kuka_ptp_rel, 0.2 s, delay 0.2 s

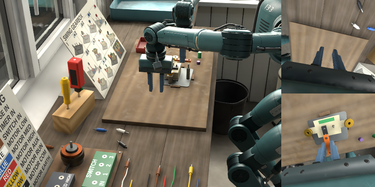R joints 91 12 -90 92 92 -90 83, 429 18 113, -1 0 -100, -5 -100 0, 13. L joints 118 50 -124 92 -72 79 124, 493 304 142, -1 0 -100, 100 -1 -1, 27. Torso joints 288. Base. Camera 288 1635 973, 16 -83 -54, -98 -18 -2

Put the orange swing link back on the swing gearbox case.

R: PTP_REL {A1 -0.09, A2 -0.10, A3 -0.08, A4 -0.21, A5 -0.09, A6 0.09, A7 -0.12}
R: GRIP(0.0)
